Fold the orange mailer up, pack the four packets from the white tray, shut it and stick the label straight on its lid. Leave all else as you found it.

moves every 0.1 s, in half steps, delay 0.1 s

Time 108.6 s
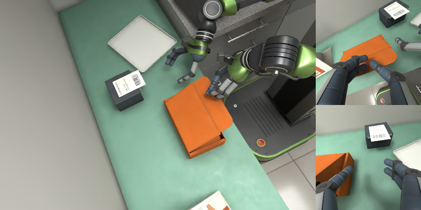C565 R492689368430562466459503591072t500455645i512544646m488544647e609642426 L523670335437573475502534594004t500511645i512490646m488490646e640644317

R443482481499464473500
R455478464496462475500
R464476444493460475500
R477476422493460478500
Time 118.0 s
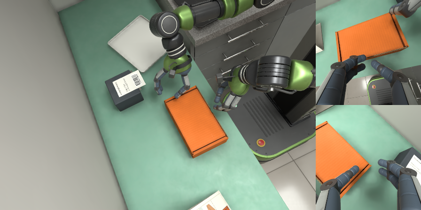C565 R486684344465582455407476529042t500471645i512530646m488531647e567642410 L528686329455586476489522597013t500516645i512486647m488486647e642644318

R477518538515490546500t500505500i500496500m500495500 L461486417524474472500m500497500
R478518540515490546500t500505500i500496500m500495500 L461486417521474471500t500504500i500496500m500496500
R477516538515490546500t500505500i500496500m500495500 L461486417521476471500
R476516541515492546500i500496500m500495500 L462486415521476471500t500504500i500496500m500496500
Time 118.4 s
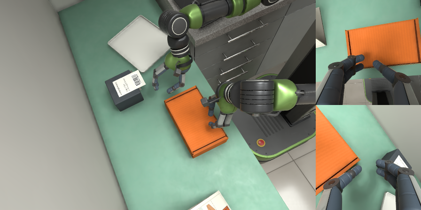C565 R482687350447574459416450520031t500477645i512525646m488525646e573644413 L522684315474595483478511597021t500520645i512482647m488482647e627644318

R478516540515490546500i500496500m500496500 L462488415524476472500
R478516540515490546500t500502500i500499500m500499500 L462488415524474472500t500504500i500496500m500496500
R479516542515490546500t500505498i500497499m500497499 L460488415522474473500
R479516542515492546500t500501500i500499500m500499500 L468488429517480477500
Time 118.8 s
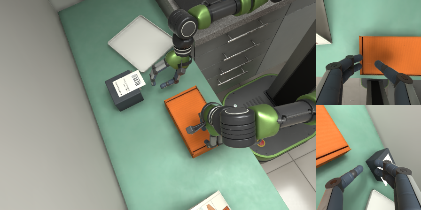C565 R477690357431561461431428510024t500480645i512522646m488521646e581644417 L516683301491599494465503594029t500524645i512478647m488478647e610642313

R477516543514490547500t500498500i500498500 L481492456
R479516544514490547500t500497501i500499501
R479516544515490546500 L500498497502498499500
R479514544515490546500
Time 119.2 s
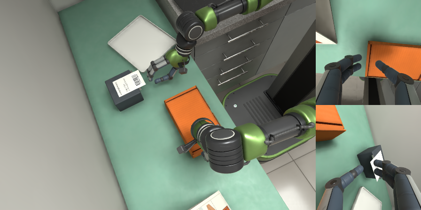C565 R473692364419544461452412500024t500479645i512520646m488520646e588645420 L512682294500600500459500591032t500525645i512476647m488477647e600638307

R479516544515492546500
R481514535512492539500
R492510522508496524500
R497502510504498512500
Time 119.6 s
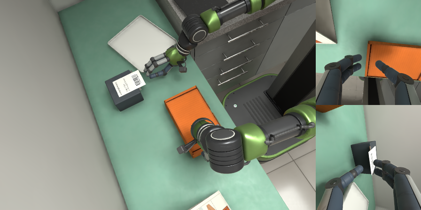C565 R469694370413527459475404491024t500479645i512520647m488520646e592644422 L512682294500600500459500591032t500525645i512476647m488476647e600638307

L503498500
hold
hold
hold
hold
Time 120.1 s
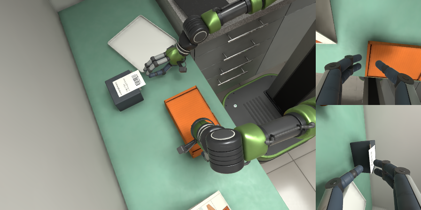C565 R469694371412524459478403490024t500479645i512520647m488520646e593644422 L512681294500600500459500591032t500525645i512476647m488476647e600638307

R478502492500502500500t500502500i500498500m500499500
R459506483t500508497i500493498m500494498
R450506478t500505500i500495500m500495500
R458504482
R474500490t500506498i500495498m500496499
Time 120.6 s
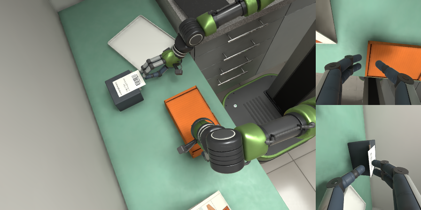C565 R463695369412524460478403490014t500484644i512515646m488516646e587645420 L512681294500600500459500591032t500525645i512476647m488476647e600638307

Rt500500501i500499500m500499500
Rt500499501
Rt500500501i500499501m500498501
Rt500504501i500497501m500497501
